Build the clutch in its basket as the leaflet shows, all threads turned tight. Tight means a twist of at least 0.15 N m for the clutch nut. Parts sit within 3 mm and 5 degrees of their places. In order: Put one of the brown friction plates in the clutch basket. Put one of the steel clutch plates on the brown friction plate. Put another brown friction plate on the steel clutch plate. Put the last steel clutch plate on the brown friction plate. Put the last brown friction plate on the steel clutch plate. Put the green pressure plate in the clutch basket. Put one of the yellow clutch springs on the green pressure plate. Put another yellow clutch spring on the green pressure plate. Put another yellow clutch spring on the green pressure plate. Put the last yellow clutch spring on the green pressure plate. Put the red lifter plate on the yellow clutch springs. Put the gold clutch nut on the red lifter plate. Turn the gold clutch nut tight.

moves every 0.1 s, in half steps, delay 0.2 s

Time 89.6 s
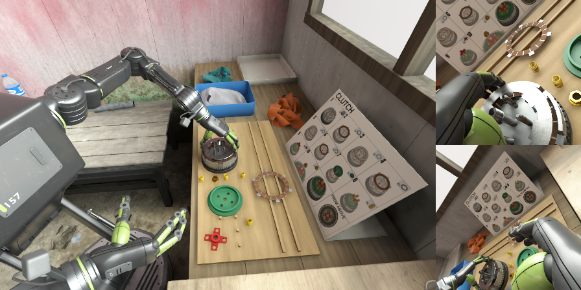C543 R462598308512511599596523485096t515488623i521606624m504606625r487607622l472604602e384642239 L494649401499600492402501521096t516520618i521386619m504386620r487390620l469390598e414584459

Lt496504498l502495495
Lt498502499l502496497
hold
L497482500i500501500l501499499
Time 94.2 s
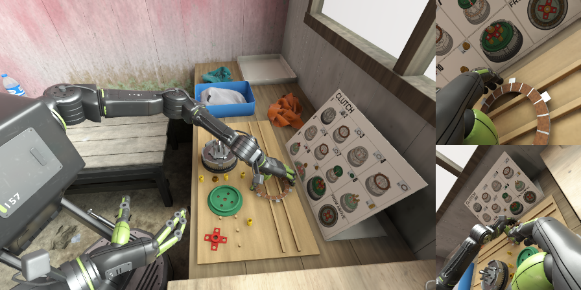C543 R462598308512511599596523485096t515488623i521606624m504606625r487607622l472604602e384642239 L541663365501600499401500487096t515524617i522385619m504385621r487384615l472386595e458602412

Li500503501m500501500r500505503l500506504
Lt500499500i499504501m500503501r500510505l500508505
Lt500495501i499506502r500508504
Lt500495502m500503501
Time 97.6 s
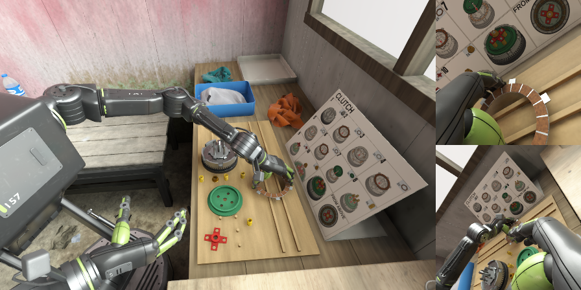C543 R462598308512511599596523485096t515488623i521606624m504606625r487607622l472604602e384642239 L541660365500600499401500487096t515520618i522388621m503387623r487391620l467387596e458601413

L479458515
L463454525499502498500
L449452536
L439454542500502500500e466472569
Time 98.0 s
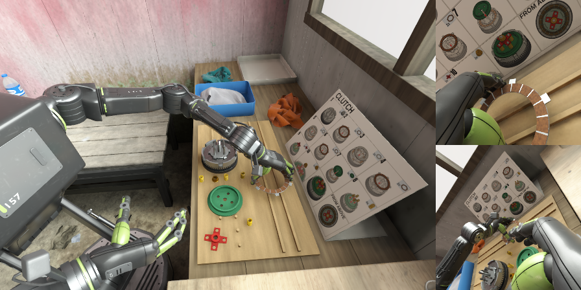C543 R462598308512511599596523485096t515488623i521606624m504606625r487607622l472604602e384642239 L538653367501600499401501487096t515519618i522388621m503387623r487391620l467387596e456598420

L436454544498502501500
L436454544498502501500
L436456544
L434456546500504500500
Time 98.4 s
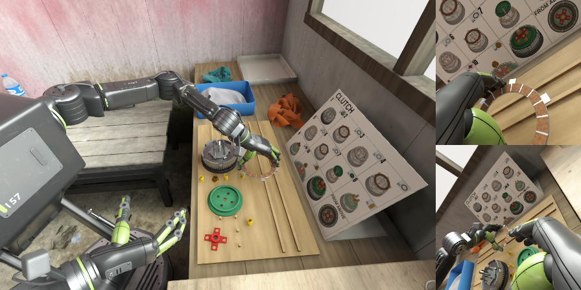C543 R462598309512511599596523485096t515488623i521606624m504606625r487607622l472604602e384642239 L525643377502600498401502489096t515519618i522388621m503387623r487391620l467387596e447593435

L434454546498504501500
L433462547498502501500
L431480548498502501500
L433496547
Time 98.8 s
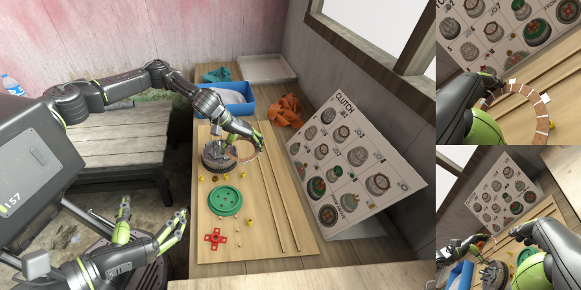C543 R462598309512511599596523485096t515488623i521606624m504606625r487607622l472604602e384642239 L511634387502600497400502491096t515519618i522388621m503387623r487391620l467386596e434588448

L440502541500502500500
L454508532500502500500
L470514520
L482512509
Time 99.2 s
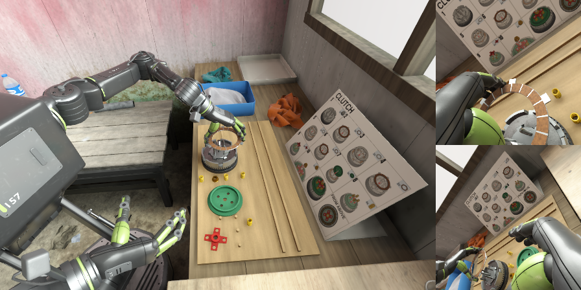C543 R462598309512511599596523485096t515488623i521606624m504606625r487607622l472604602e384642239 L497633397502600497400502492096t515519618i522388621m503387623r487391620l467386596e420585456

L493504503
hold
L499498498
L497498497500502500500
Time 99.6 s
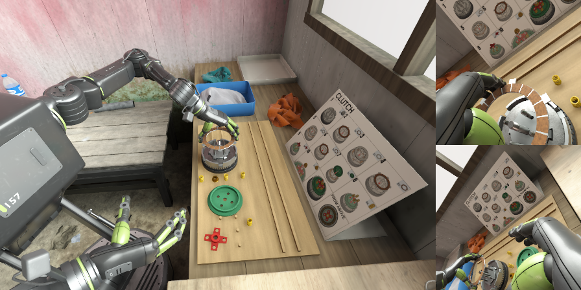C543 R462598308512511599596523485096t515488623i521606624m504606625r487607622l472604602e384642239 L494636400502600497400502492096t515519618i522388621m503387623r487391620l467386596e418585458

hold
hold
L496510501
L496522501497500500500
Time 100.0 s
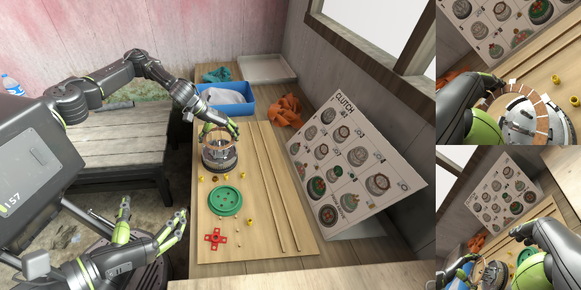C543 R462598308512511599596523485096t515488623i521606624m504606625r487607622l472604602e384642239 L494636399502600497400501493096t515519618i522388621m503387623r487391620l467386596e418585458

L496532501
L497536500
L499534498
L499528498
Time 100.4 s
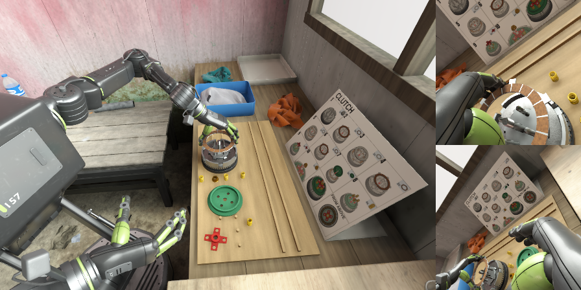C543 R462598309512512599596523485096t515488623i521606624m504606625r487607622l472604602e384642239 L494643400502600495400501493096t515519618i522388621m503387623r487391620l467386596e418585458

L499520498
L497512500
L497506500
hold
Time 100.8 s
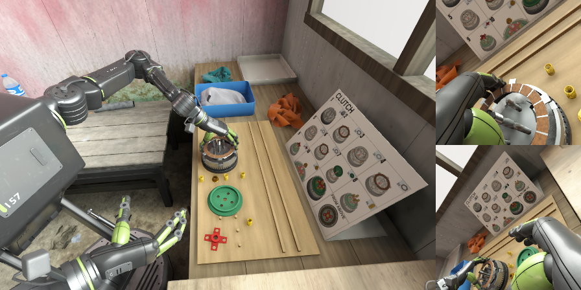C543 R462598308512511599596523485096t515488623i521606624m504606625r487607622l472604602e384642239 L494648400502600495400501493096t515519618i522388621m503387623r487391620l467386596e418586457

hold
hold
Lt500498500i500502500m500501500r500501500
Lt499500500i500501500m500500501r500500501l500499500
Lt500502499i500498498m500498498r500498499l500498498
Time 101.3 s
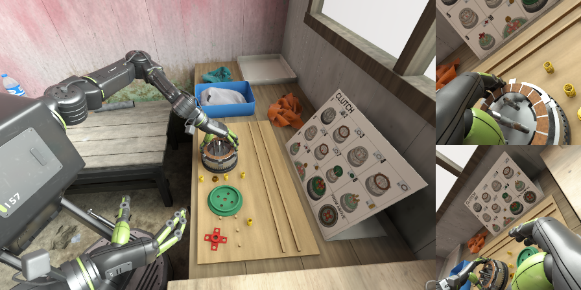C543 R462598308512511599596523485096t515488623i521606624m504606625r487607622l472604602e384642239 L494649400502600496400501493096t515519618i522388621m503387623r487390620l467386596e418586457

Lt500504498i500495497m500496497r500496497l500496496
Lt499507497i500491494m500493494r500493494l501496496
Lt497505497i499493495r500491494l503499499
Lt500501499i499497498m501497497l504501501
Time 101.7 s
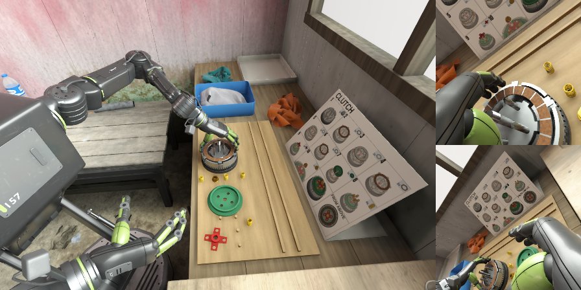C543 R462598308512511599596523485096t515488623i521606624m504606625r487607622l472604602e384642239 L494649400502600495400501493096t514525616i522381617m503381619r487385616l467383592e418586457

Li499501500
L497488500t502499501m501501500
L496474498l501500500
L497456497
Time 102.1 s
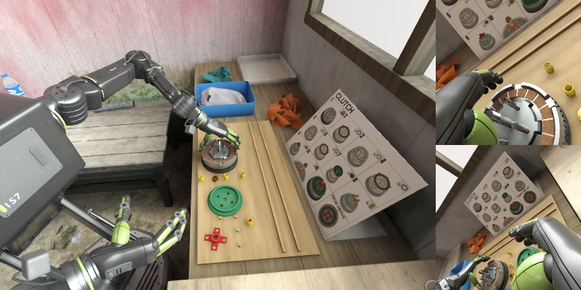C543 R462598308512511599596523485096t515488623i521606624m504606625r487607622l472604602e384642239 L494648400502600495400501493096t515525615i521381616m504380617r487380613l471384593e418586457

L499442498
L499438498
L496444498
L496460498
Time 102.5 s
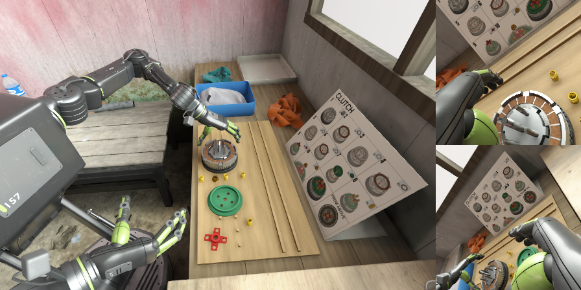C543 R462598308512511599596523485096t515488623i521606624m504606625r487607622l472604602e384642239 L494636400502600496400502493096t515525616i521381616m504380617r487380613l471384593e417585458

L497480500
hold
hold
L499498498
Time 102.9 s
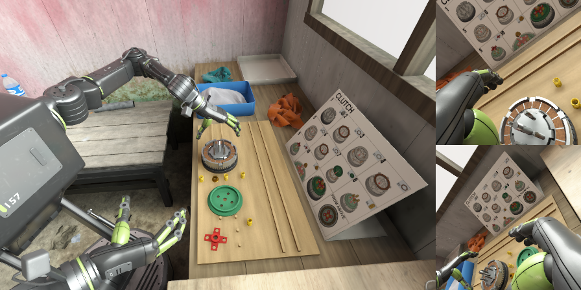C543 R462598308512511599596523485096t515488623i521606624m504606625r487607622l472604602e384642239 L494632400502600496400501493096t515525616i521381616m504380617r487380613l471384593e417584458

L498490491t500497502r500503502l501503502
L499476480502502499500t500492504i500503502m500502501
L503476456502508499500t500499501m500503503l500502502
L506494425502514499500t500496502i500502501m500501501r500501501e557508472
L508514406503518500500t501486504i500507503m500504501
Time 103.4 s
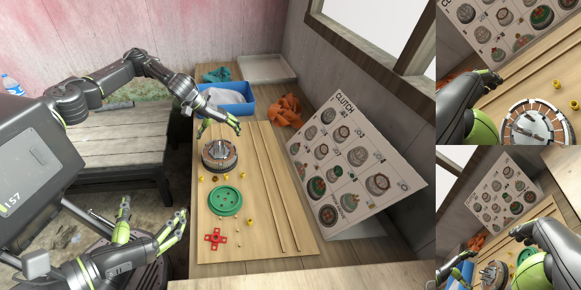C543 R462598309512511599596523485096t515488623i521606624m504606625r487607622l472604602e384642239 L494629395502600496400502496096t515521618i521383617m504382618r487383615l472386595e421585456

L509528397503520500500t500499500i500499500m500501500
L509540400503520500500t500494502i500504502m500504502
L507546404502520499500t500510496i500497499m500499500
L505550411502518499500m500499500
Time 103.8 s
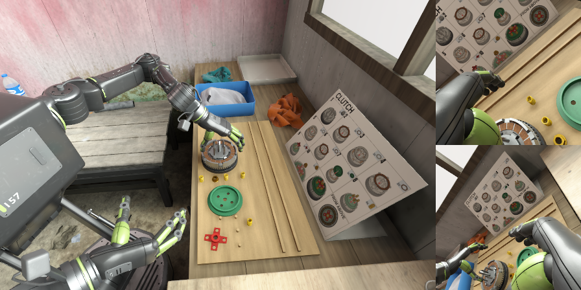C543 R462599308512511599596523485096t515488623i521606624m504606625r487607622l472604602e384642239 L496634376501600498400501509096t515515620i521386619m504384619r487383616l472386595e436589446

L504548417502518499500t500507497
L505540427502516499500e539518453
L504530445502512499500
L502518465500508497500
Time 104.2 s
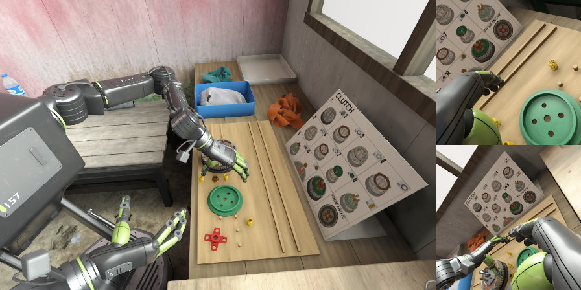C543 R462598308512512599596523485096t515488623i521606624m504606625r487607622l472604602e384642239 L498645357501600499403501523096t515522617i521384618m504384619r487383616l472386595e447595434

hold
hold
hold
L497498500
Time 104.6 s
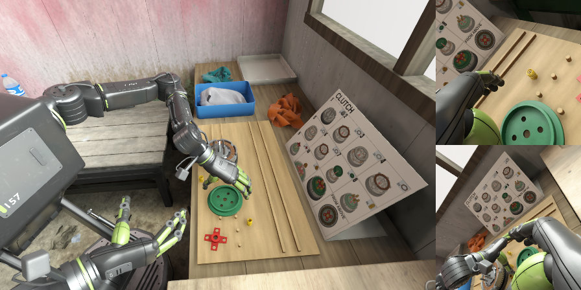C543 R462598308512511599596523485096t515488623i521606624m504606625r487607622l472604602e384642239 L499649351502600499404502527096t515522617i521384618m504383619r487383616l472386595e449597431

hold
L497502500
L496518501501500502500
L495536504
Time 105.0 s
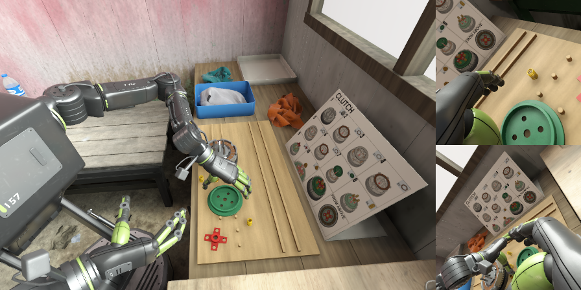C543 R462598308512511599596523485096t515488623i521606624m504606625r487607622l472604602e384642239 L499649351502600499404502527096t515522617i521384618m504383619r487383616l472386595e449597431

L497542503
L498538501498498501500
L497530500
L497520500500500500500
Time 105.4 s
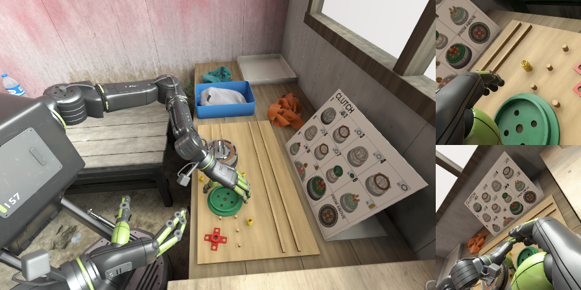C543 R462598308512511599596523485096t515488623i521606624m504606625r487607622l472604602e384642239 L499658352501600499404501527096t515522617i521384618m504383619r487383616l472386595e448600431

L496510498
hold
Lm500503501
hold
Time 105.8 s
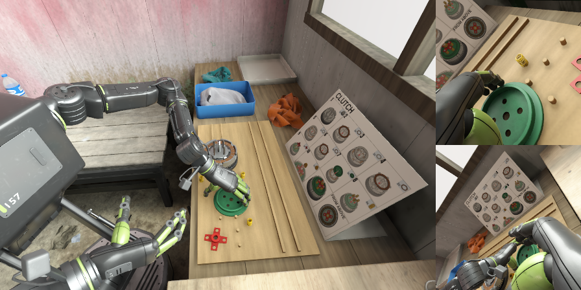C543 R462598308512511599596523485096t515488623i521606624m504606625r487607622l472604602e384642239 L499661352501600499404501527096t515522617i521383618m504381618r487383616l472386595e448602431

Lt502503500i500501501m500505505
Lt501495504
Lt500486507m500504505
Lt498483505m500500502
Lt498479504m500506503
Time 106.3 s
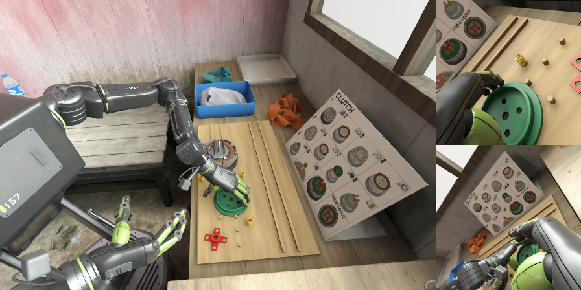C543 R462598308512511599596523485096t515488623i521606624m504606625r487607622l472604602e384642239 L499661352501600499404501527096t516519620i521383618m504381621r487383616l472386595e448602431

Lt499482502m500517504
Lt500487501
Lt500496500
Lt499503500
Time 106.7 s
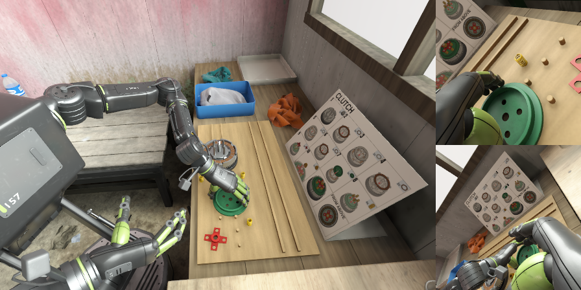C543 R462598308512511599596523485096t515488623i521606624m504606625r487607622l472604602e384642239 L499661352501600499404501527096t514498624i521384618m504387624r487383616l472386595e448602431

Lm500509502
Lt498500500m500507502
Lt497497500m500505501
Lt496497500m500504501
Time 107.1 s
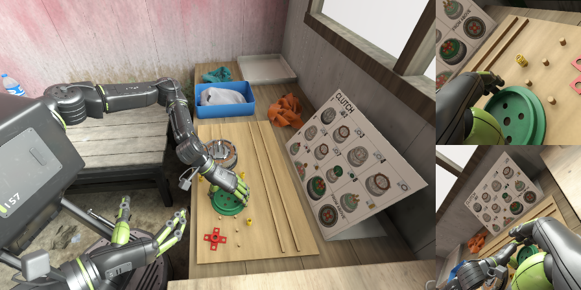C543 R462598308512511599596523485096t515488623i521606624m504606625r487607622l472604602e384642239 L498661352500600499404501527096t513502624i521384618m504390625r487383616l472386595e448602431

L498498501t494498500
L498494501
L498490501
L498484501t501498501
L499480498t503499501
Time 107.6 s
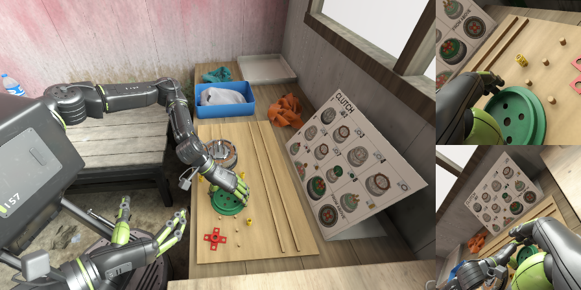C543 R462598308512511599596523485096t515488623i521606624m504606625r487607622l472604602e384642239 L498660352500600499404500527096t508503624i521384618m504391625r487383616l472386595e448602431

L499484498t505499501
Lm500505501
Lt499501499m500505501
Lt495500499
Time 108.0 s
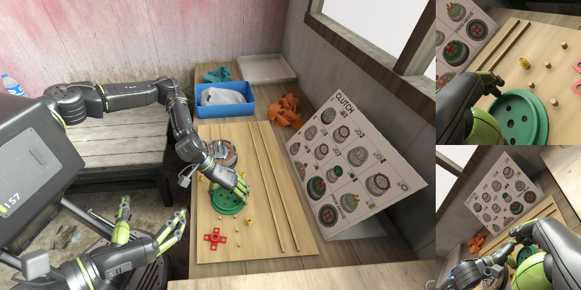C543 R462598308512511599596523485096t515488623i521606624m504606625r487607622l472604602e384642239 L498658352500600499404501527096t512502625i521384618m504394626r487383616l472386595e448601431

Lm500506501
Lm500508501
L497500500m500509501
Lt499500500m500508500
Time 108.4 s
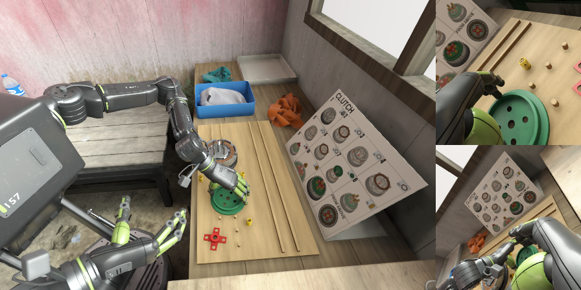C543 R462598308512511599596523485096t515488623i521606624m504606625r487607622l472604602e384642239 L499658352501600499404501527095t507502624i521384618m504400627r487383616l472386595e448601431

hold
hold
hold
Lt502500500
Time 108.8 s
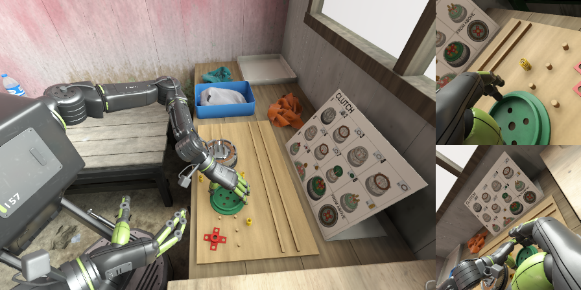C543 R462598308512511599596523485096t515488623i521606624m504606625r487607622l472604602e384642239 L499658352501600499404501527094t507503624i521384618m504402626r487383616l472386595e448601431

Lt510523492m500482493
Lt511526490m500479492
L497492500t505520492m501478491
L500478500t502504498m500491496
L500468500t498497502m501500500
